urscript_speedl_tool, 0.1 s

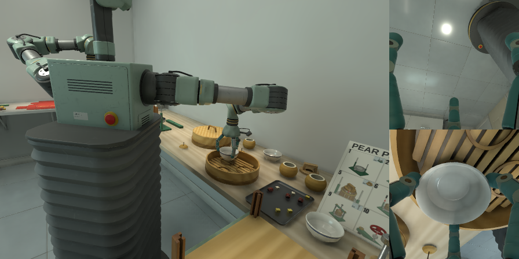R 206 408 925, 0 100 0, -78 0 -62, 96, tips 0 -57 147, 48 28 147, -49 28 146. L -543 139 1063, 0 100 0, 99 0 -15, 142, tips 0 82 147, 71 -41 147, -71 -41 147. Base. Camera 490, 2 30 95, 100 -5 0

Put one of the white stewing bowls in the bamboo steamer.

speedl(in_tool([0.002, -0.001, 0.039, 0.00, 0.00, 0.00]), a=5) # right
rq_move(110) # right
set_thumb([0.000, 0.000, 0.000]) # right
set_index([0.000, 0.000, 0.000]) # right
set_middle([0.000, 0.000, 0.000]) # right
speedl(in_tool([0.000, 0.000, 0.000, 0.00, 0.00, 0.00]), a=5) # left
rq_move(0) # left
set_thumb([0.000, 0.000, 0.000]) # left
set_index([0.000, 0.000, 0.000]) # left
set_middle([0.000, 0.000, 0.000]) # left
set_base([0.000, 0.000, 0.00])
